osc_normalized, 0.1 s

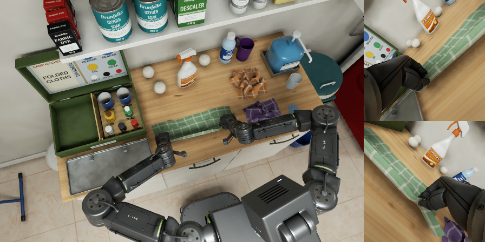R 477 -91 962, 8 1 -100, 99 14 8, 0, tips 12 34 105, 20 44 106, 1 43 106, -11 38 103, -23 40 92. L 475 188 961, 8 -1 -100, -99 13 -8, 0, tips 14 -36 103, 17 -49 105, 4 -47 104, -11 -44 103, -23 -45 92. Base. Camera 138 225 2077, 35 -11 -93, -29 -96 1

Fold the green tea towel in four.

[-0.006, 0.003, -0.006, 0.000, 0.000, 0.000, 0.99, 0.000, 0.000, 0.000, 0.000, 0.000, 0.000, 0.000, 0.000, 0.000, 0.000, 0.000, 0.000, 0.000, 0.000, 0.000, -0.002, -0.002, -0.005, 0.000, 0.000, 0.000, 1.00, 0.000, 0.000, 0.000, 0.000, 0.000, 0.000, 0.000, 0.000, 0.000, 0.000, 0.000, 0.000, 0.000, 0.000, 0.000, 0.000, 0.000, 0.000]
